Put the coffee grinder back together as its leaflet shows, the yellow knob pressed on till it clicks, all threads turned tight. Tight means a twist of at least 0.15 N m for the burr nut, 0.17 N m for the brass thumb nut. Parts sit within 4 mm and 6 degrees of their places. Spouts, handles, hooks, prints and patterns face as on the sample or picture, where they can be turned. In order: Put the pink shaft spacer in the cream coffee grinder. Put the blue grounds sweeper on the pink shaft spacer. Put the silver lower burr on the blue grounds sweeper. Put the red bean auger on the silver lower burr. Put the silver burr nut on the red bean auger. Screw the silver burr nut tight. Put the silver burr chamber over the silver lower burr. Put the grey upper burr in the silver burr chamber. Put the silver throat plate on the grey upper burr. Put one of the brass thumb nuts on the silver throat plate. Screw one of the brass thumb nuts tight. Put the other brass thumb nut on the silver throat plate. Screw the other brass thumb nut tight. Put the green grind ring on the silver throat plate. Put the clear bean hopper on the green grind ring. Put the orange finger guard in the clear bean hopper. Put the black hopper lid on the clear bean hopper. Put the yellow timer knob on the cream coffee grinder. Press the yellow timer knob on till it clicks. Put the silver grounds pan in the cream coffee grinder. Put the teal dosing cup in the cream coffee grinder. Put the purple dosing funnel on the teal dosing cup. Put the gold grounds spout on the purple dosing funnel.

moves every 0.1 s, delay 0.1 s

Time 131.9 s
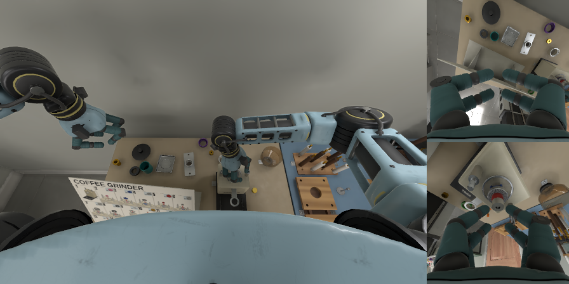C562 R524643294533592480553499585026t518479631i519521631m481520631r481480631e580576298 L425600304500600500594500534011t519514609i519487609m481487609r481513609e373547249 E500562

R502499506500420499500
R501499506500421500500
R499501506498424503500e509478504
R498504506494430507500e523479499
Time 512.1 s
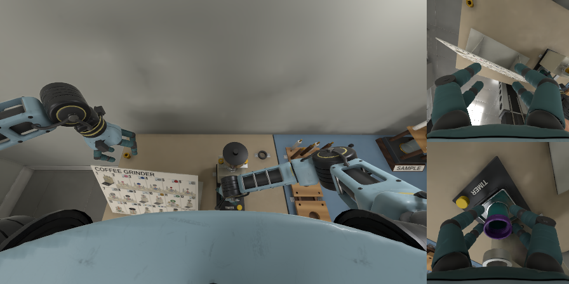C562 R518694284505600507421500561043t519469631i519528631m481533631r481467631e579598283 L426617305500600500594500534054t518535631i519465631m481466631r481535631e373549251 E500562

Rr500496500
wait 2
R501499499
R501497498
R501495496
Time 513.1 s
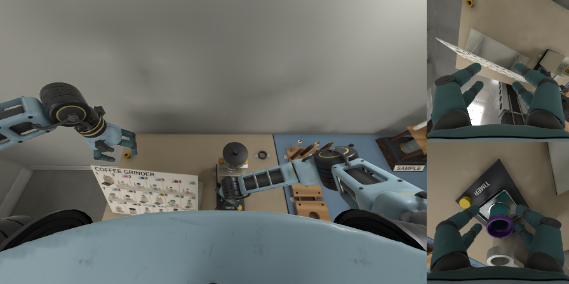C562 R518692282505600507421500561059t519462631i519537631m481538631r481462631e580597283 L426617304500600500594500534054t518535631i519465631m481466631r481535631e373549250 E500562

R501485468
R502480469500501500500e508502493
R504473474500505500500e513500493
R509468479499512500500
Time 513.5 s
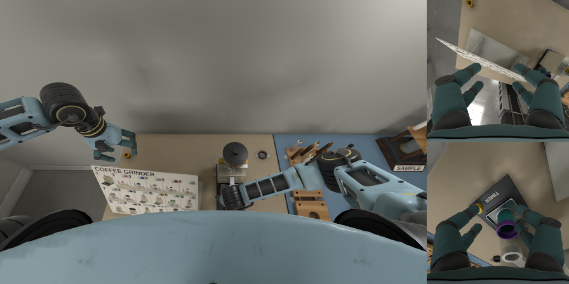C562 R518688273505600507421500561059t519462631i519537631m481538631r481462631e582598281 L426617305500600500594500534054t518535631i519465631m481466631r481535631e373549251 E500562

R517469484499523500500
R524474488499534501500
R531484492500544501500
R535493495500550501500
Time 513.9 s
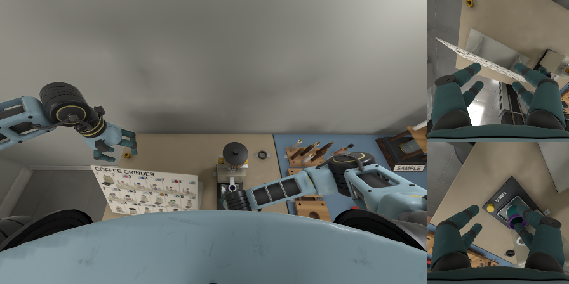C562 R522678268506600505434500575059t519462631i519537631m481538631r481462631e589596278 L426617305500600500594500534054t518535631i519465631m481466631r481535631e373549251 E500562

R538498499500553501500
R539498503500554501500
R539495507500554502500
R539491511500554502500
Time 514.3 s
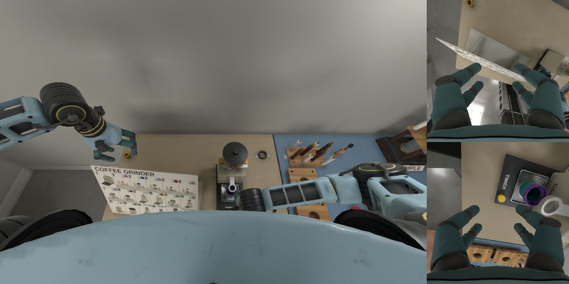C562 R532677267506600501482500598059t519462631i519537631m481538631r481462631e600594270 L426617305500600500594500534054t518535631i519465631m481466631r481535631e373549251 E500562

R538485515501554502500
R539480519501555501500
R539473522501555501500
R538466526501554501500
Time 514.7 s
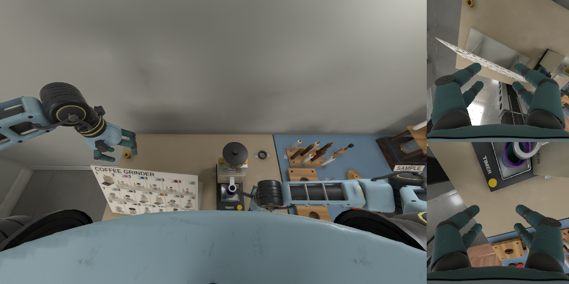C562 R544673271504600498539500592059t519462631i519537631m481538631r481462631e611586262 L426617305500600500594500534054t518535631i519465631m481466631r481535631e373549251 E500562

R537458530501553501500
R536451532501552500500
R534446534502549500500
R532442535502546500500
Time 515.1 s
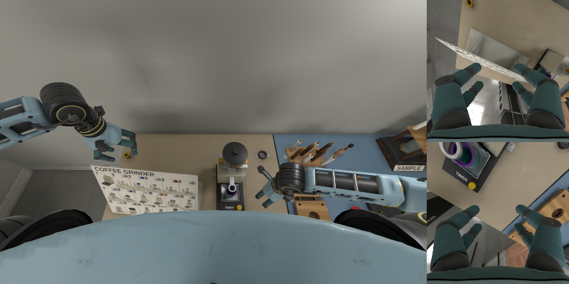C562 R556661280501600498583500555059t519462631i519537631m481538631r481462631e620574257 L425617305500600500594500534054t518535631i519465631m481466631r481535631e373549251 E500562

R530439535501543500500
R528436535501540500500
R525434534501537500500
R523435533501534500500
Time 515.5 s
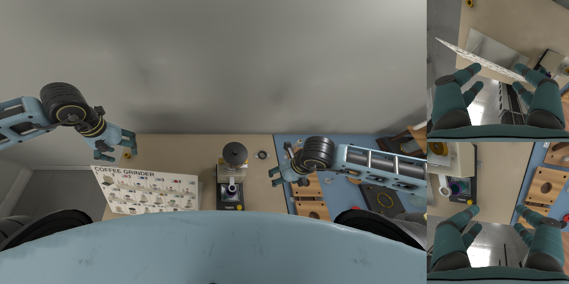C562 R565643291500600499599500511059t519462631i519537631m481538631r481462631e625562252 L425617305500600500594500534054t518535631i519465631m481466631r481535631e373549251 E500562

R520439530501530500500
R517446526501525500500
R512458519500518500500
R508471513500512500500
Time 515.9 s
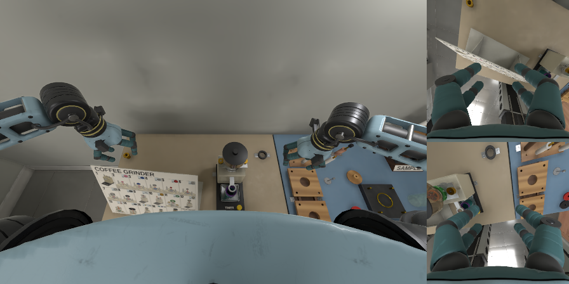C562 R572624301500600500597500476059t519462631i519537631m481538631r481462631e626554249 L425617305500600500594500534054t518535631i519465631m481466631r481535631e373549251 E500562

R504483507500507500500
hold
hold
hold
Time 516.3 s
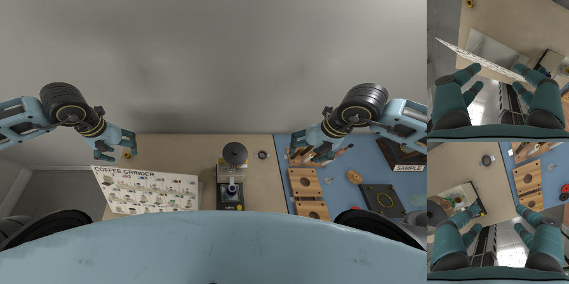C562 R574617304500600500594500466059t519462631i519537631m481538631r481462631e626553249 L425617305500600500594500534054t518535631i519465631m481466631r481535631e373549251 E500562

hold
R500501499 L500501499
R500506499e500506501 L500506499e500506501
R500515499e500515501 L500514499e500515501
R500524499e500523501 L500524499e500523501
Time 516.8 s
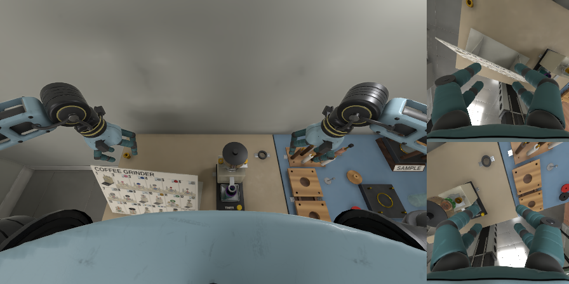C562 R574617304500600500594500466059t519462631i519537631m481538631r481462631e626553249 L425617305500600500594500534054t518535631i519465631m481466631r481535631e373549251 E500562

R500532499e500529501 L500531499e500528501
R500534499e500531501 L500534499e500530501
R500533499e500532501 L500533499e500530501
R500529499e500531500 L500529499e500530500
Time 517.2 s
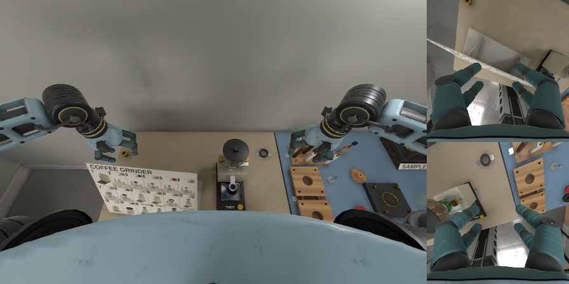C562 R574618304500600500594500466059t519462631i519537631m481538631r481462631e626553249 L425618305500600500594500534054t518535631i519465631m481466631r481535631e373549251 E500562

R500521498e500527500 L500521499e500527499
hold
hold
hold
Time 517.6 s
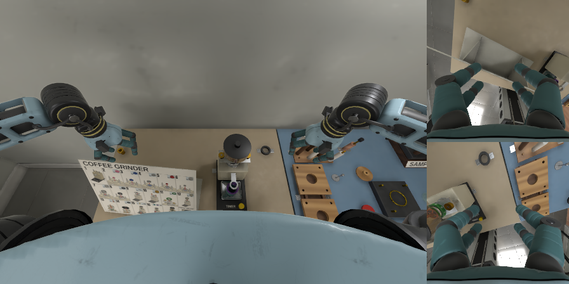C562 R574617304500600500594500466059t519462631i519537631m481538631r481462631e626552249 L425617305500600500594500534054t518535631i519465631m481466631r481535631e373549251 E500562

hold
hold
L496501502500498500500t500495500i500505500m500505500r500495500
L490501505500496500500
R500500499 L479503513500492500500t500495500i500505500m500505500r500495500
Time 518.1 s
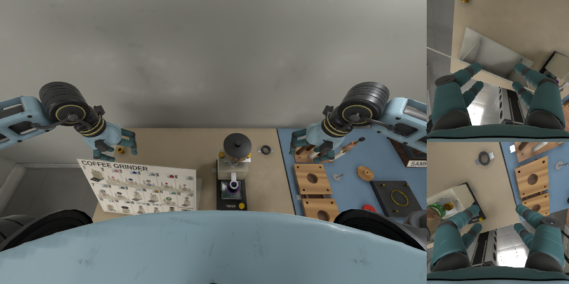C562 R574616304500600500594500466059t519462631i519537631m481538631r481462631e626552249 L425617305500600500594500535049t518532631i519467631m481467631r481533631e373549251 E500562

L468505521500489500500t500499500i500502500m500502500r500498500
L457508528500485500500t500496500i500507499m500507499r500493499
L451512533501483500500t500499500i500502500m500503500r500498500
L450520534501482501500t500495500i500507499m500507499r500493499
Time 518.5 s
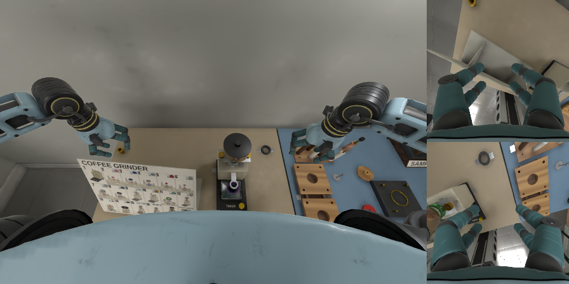C562 R574616304500600500594500466059t519462631i519537631m481538631r481462631e626552249 L417618310500600499590500544042t518529631i519471631m481471631r481529631e373549250 E500562

L453529531501483501500t500500501i500499501m500498501r500501501
L459541527501485501500
L465551523501487501500t500502500
L469558520501489501500m500498500
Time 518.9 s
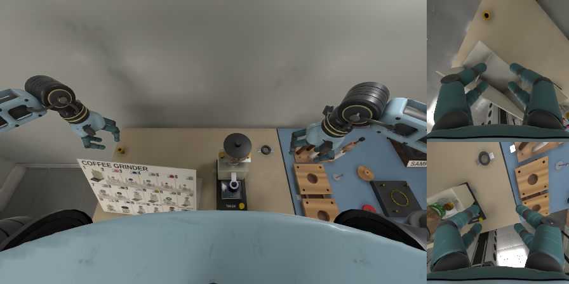C562 R574616304500600500594500466059t519462631i519537631m481538631r481462631e626552249 L403626320501600499580500559038t518527631i519473631m481473631r481527631e373549253 E500562

L471562518501490501500
L473564517501490501500
L474564517501490501500
L474565516501491501500
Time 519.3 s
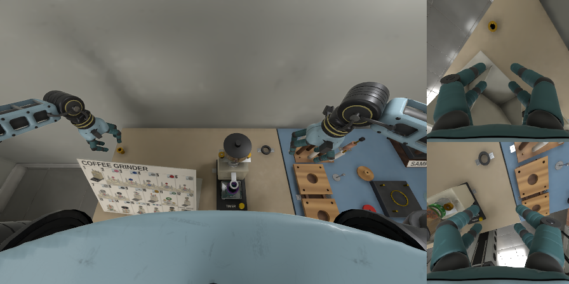C562 R574616304500600500594500466059t519462631i519537631m481538631r481462631e627552249 L393647328500600499572501569040t518528631i519472631m481472631r481528631e377553266 E500562

L474564516502491501500
L476560515502491501500
L479554514502492501500
L484542511501494501500
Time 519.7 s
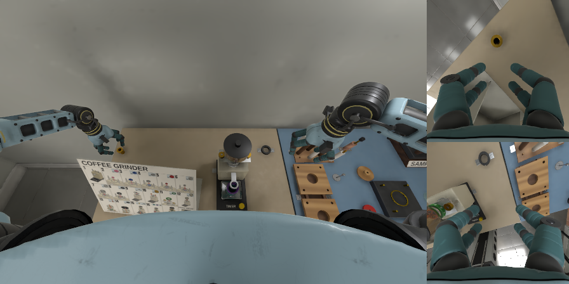C562 R574616304500600500594500466059t519462631i519537631m481538631r481462631e627552249 L385664332500600499566501575040t518528631i519472631m481472631r481528631e382559274 E500562

L489530507501496500500
L494517504
hold
hold
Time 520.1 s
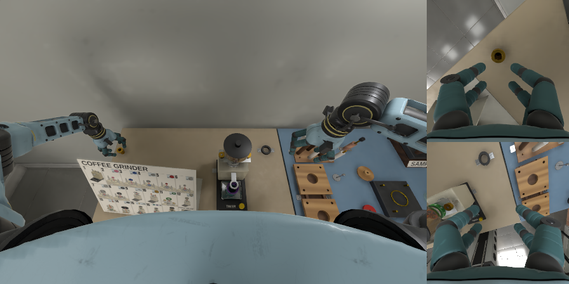C562 R574616304500600500594500466059t519462631i519537631m481538631r481462631e627552249 L381675335500600499561500579040t518528631i519472631m481472631r481528631e389568279 E500562

hold
hold
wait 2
L501503499
L501507499
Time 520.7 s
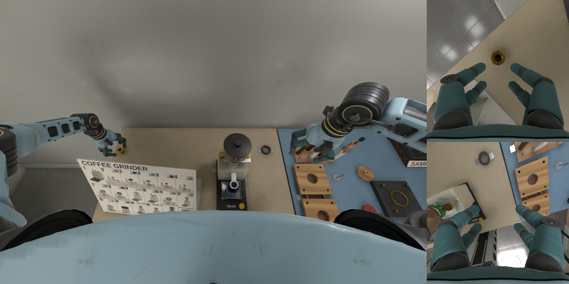C562 R574616304500600500594500466059t519462631i519537631m481538631r481462631e626552249 L381676335500600500561500579040t518528631i519472631m481472631r481528631e389569280 E500562

L500513499501500501500
L500518499
L500521499
L500520500
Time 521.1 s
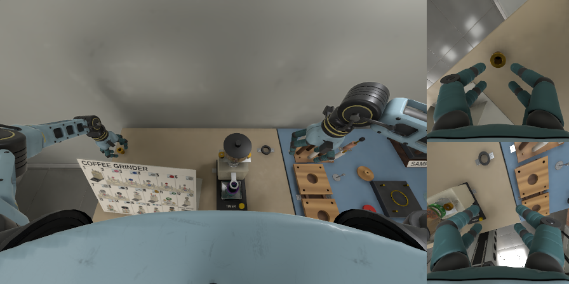C562 R574616304500600500594500466059t519462631i519537631m481538631r481462631e626552249 L381680336500600500561500579040t518528631i519472631m481472631r481528631e391571280 E500562

L500517500
L500514499
L500510498
L500506499
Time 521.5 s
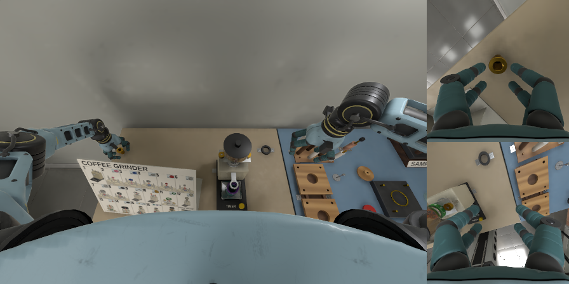C562 R574616304500600500594500466059t519462631i519537631m481538631r481462631e626552249 L381686336500600500561500579040t518528631i519472631m481472631r481528631e395577282 E500562

L500503499
hold
hold
hold
Lt500494500i500506500m500506500r500494500
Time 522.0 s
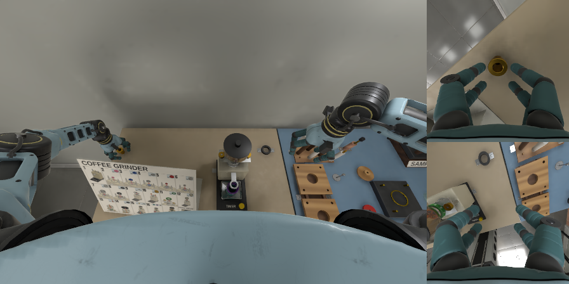C562 R574616304500600500594500466059t519462631i519537631m481538631r481462631e626552249 L381687336500600501561500579040t518528631i519472631m481472631r481528631e396579282 E500562

Lt500488500i500512500m500512500r500488500
Lt500493500i500506500m500507500r500494500
Lt500497499i500507498m500507498r500493498
Lt500494497i500513495m500511496r500489496
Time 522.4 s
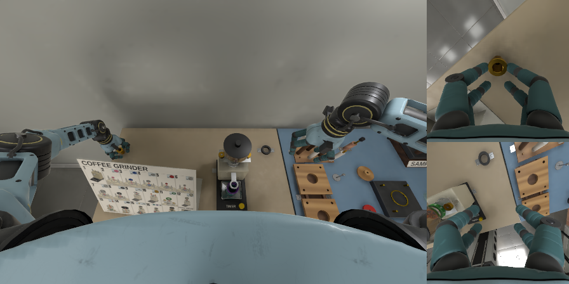C562 R574616304500600500594500466059t519462631i519537631m481538631r481462631e626552249 L381687336500600501561500579027t518521631i519478632m481480631r481520631e396579282 E500562

Lt500489496i500519493m500516494r500484494
Li500517494m500512495
Lt500487496i500519493m500509496r500491496
Lm500504498r500495498
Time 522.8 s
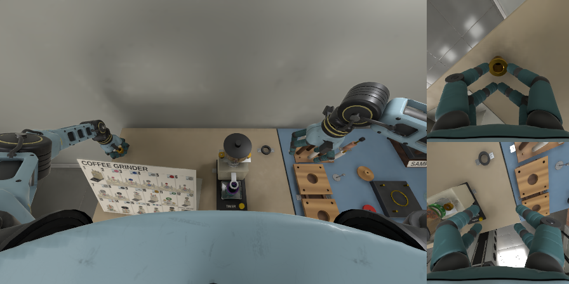C562 R574616304500600500594500466059t519462631i519537631m481538631r481462631e627552249 L381687336500600501561500579024t518520630i519480631m481493626r481506626e397579282 E500562

L500497499m500504499
L500495499
L501488498
L504479497500501500500
L511467494500504500500
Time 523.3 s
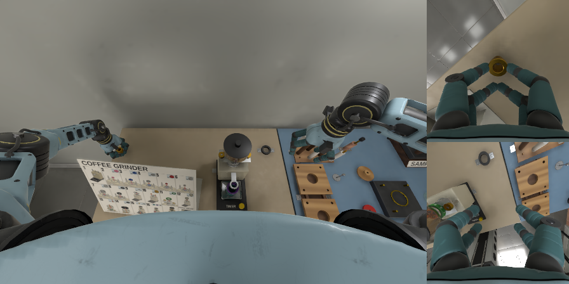C562 R574616304500600500594500466059t519462631i519537631m481538631r481462631e626552249 L381686336500600501561500579024t518520630i519480631m481493627r481506626e396578282 E500562

L519457491500507500500
L529449486500511500500
L538445482500514500500
L544442479499516500500
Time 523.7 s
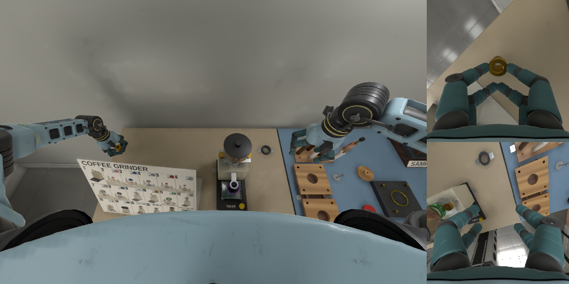C562 R574616304500600500594500466059t519462631i519537631m481538631r481462631e627552249 L385675334499600501566500575024t518520630i519480631m481493627r481506626e387566278 E500562

L547441478499517500500
L548440478499518500500
L548440478500518499500
L548440478500519499500
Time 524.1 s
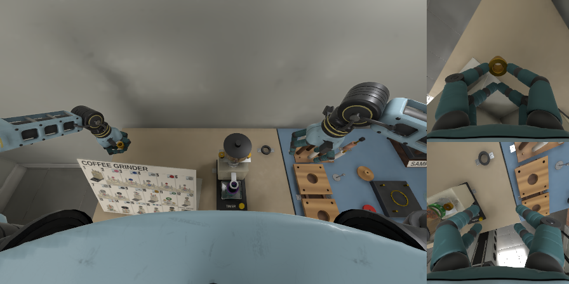C562 R574616304500600500594500466059t519462631i519537631m481538631r481462631e626552249 L399657328499600501578501563024t518520630i519480631m481493627r481506626e380555270 E500562

L548440478499518499500
L548441478499519500500
L549442478499519500500
L551445477499520500500
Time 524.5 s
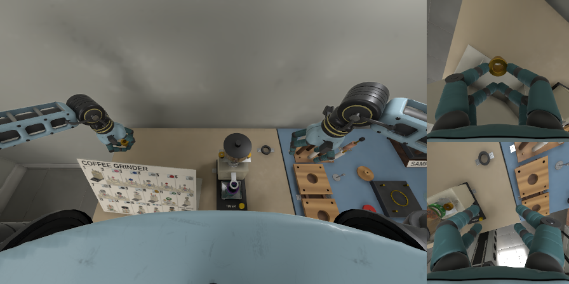C562 R574616304500600500594500466059t519462631i519537631m481538631r481462631e626552249 L415637321499600501589500545024t518520630i519480631m481493627r481506626e376550262 E500562

L554450475499521500500
L558458472499523500500
L562466471499524500500
L566475469499525500500
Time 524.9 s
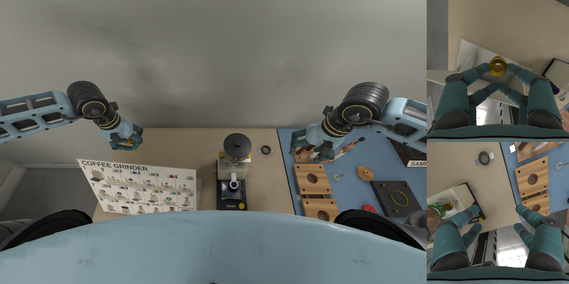C562 R574616304500600500594500466059t519462631i519537631m481538631r481462631e626552249 L429623314499600501596500527024t518520630i519480631m481493627r481506626e376548263 E500562

L568481468499526500500e523487544
L570484468499527500500
L571486467499528500500
L571488467499528499500
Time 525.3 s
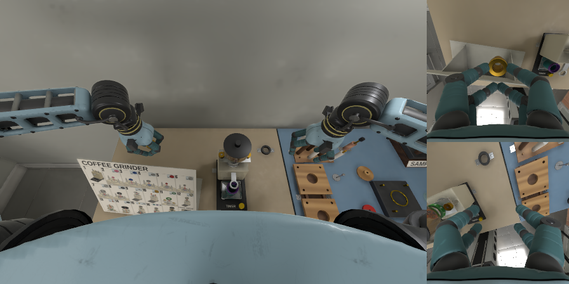C562 R574617304500600500594500466059t519462631i519537631m481538631r481462631e626552249 L452616304498600501600502497024t518520630i519480631m481493627r481506626e385544279 E500562

L572490466499528499500
L572494466499528499500e564494554
L572498466499528499500e572496550
L570507467499527499500e577501543
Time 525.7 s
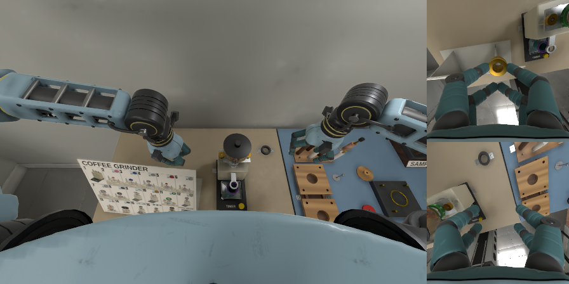C562 R574617304500600500594500466059t519462631i519537631m481538631r481462631e626552249 L471614296498600501596502471024t518520630i519480631m481493627r481506626e397543292 E500562

L567516468499526499500
L563529470499524499500
L558539472499523498500
L554548474500521498500
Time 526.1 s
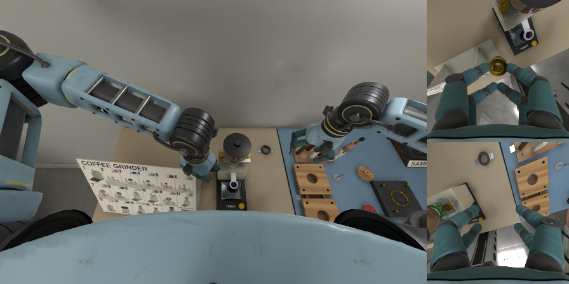C562 R574616304500600500594500466059t519462631i519537631m481538631r481462631e626552249 L492617287498600501584502446024t518520630i519480631m481493627r481506626e421543304 E500562

L551552476500520498500
L547553481500518498500
L543551488500517499500
L534545499500514499500
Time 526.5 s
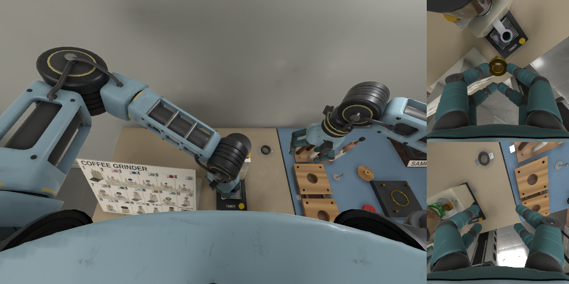C562 R574616304500600500594500466059t519462631i519537631m481538631r481462631e626552249 L507632280499600500571501430024t518520630i519480631m481493627r481506626e441553307 E500562

L525537510500510498500
L515526516500506498500
L508516518
L503508512
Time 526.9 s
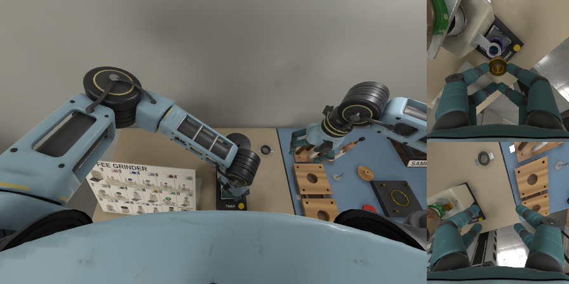C562 R573616304500600500594500466059t519462631i519537631m481538631r481462631e625552249 L516645282499600500562501421024t518520630i519480631m481493627r481506626e450560306 E500562

L501503507
hold
hold
hold
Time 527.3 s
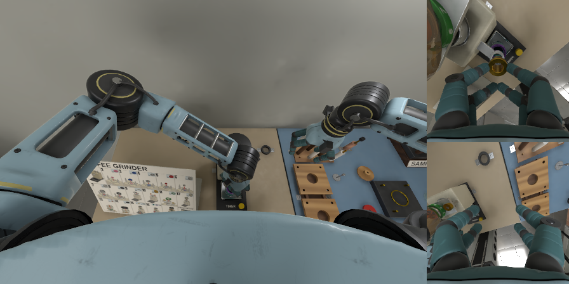C562 R574616304500600500594500466059t519462631i519537631m481538631r481462631e626552249 L518647285500600500561500421024t518520630i519480631m481493627r481506626e451561305 E500562

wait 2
L498502498501500500500
L497505498501500499500
L496510498502500499500
L495514498
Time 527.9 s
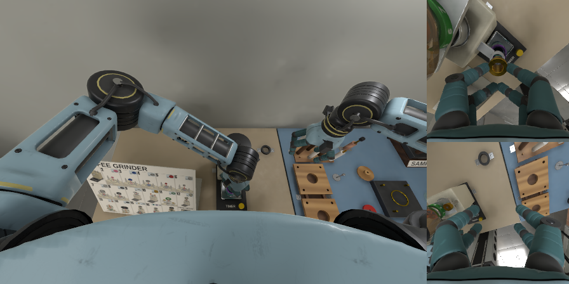C562 R574616304500600500594500466059t519462631i519537631m481538631r481462631e626552249 L517648285500600501561501421024t518520630i519480631m481493627r481506626e451561305 E500562

L496515498501501499500
L497514498501503499500
L498511500501507499500
L497508501501511499500
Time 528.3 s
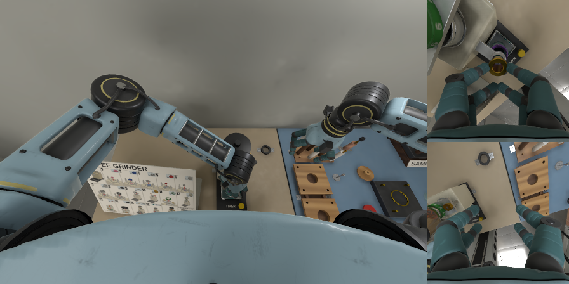C562 R574616304500600500594500466059t519462631i519537631m481538631r481462631e626552249 L516652285501600502560501420024t518520630i519480631m481493627r481506626e450563305 E500562

L497506501500515500500
L497505502500517500500
L498504501500515500500
L498503501500511500500
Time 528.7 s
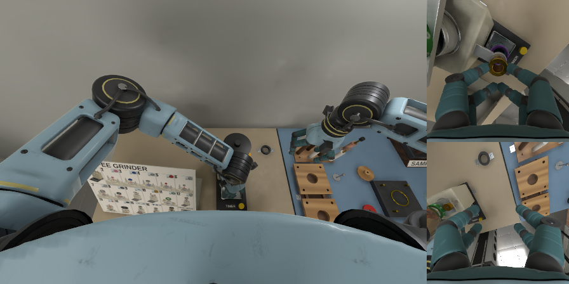C562 R574616304500600500594500466059t519462631i519537631m481538631r481462631e626552249 L516654286502600502547501412024t518520630i519480631m481493627r481506626e451564305 E500562

L498502500500507500500
hold
L499501499
hold
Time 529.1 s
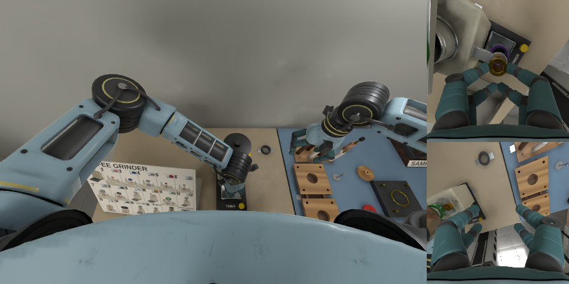C562 R574616304500600500594500466059t519462631i519537631m481538631r481462631e626552249 L516655286502600502540501408024t518520630i519480631m481493627r481506626e451563305 E500562

hold
L500501499500497500500t500482493i500529487m500513493r500487493
L500502498500494500500t500475488i500539478m500523485r500477485
L500504497500489500500t500474488i500539477
L501506497500485500500t500474488i500540476m500523484r500477484
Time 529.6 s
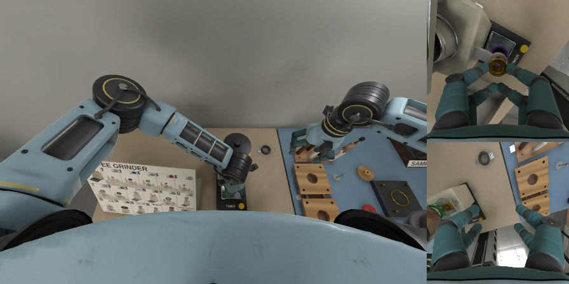C562 R574616304500600500594500466059t519462631i519537631m481538631r481462631e626552249 L516655286502600502544501410023t518519630i519480631m481494626r481505626e451564305 E500562

L501508497500483500500
L501510497500484500500
L500510497500488500500
L500510498500492500500
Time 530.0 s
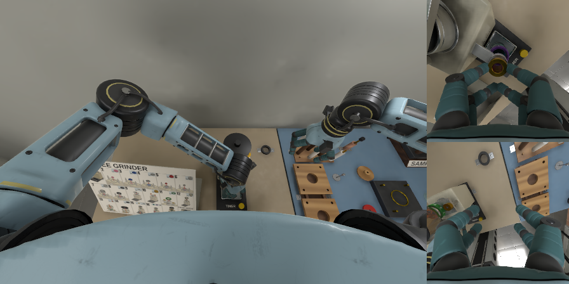C562 R574616304500600500594500466059t519462631i519537631m481538631r481462631e626552249 L517657285502600503558501418022t518519630i519480631m481494626r481504626e451566304 E500562

L499510498
L499510499
L499509499
L499509499
